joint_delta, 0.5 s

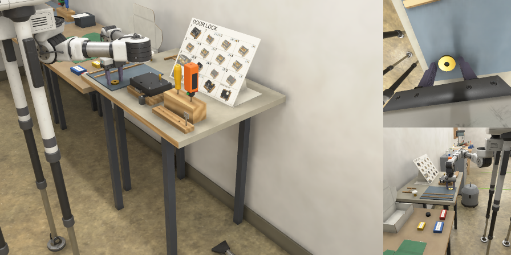R joints 57 94 -95 143 -91 84 -9, 526 71 903, -1 0 -100, 100 8 -1, 54. Torso joints 665. Base. Camera -253 -1544 1691, 52 68 -51, 79 -61 0

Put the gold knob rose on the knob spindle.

R500500499500498499500460
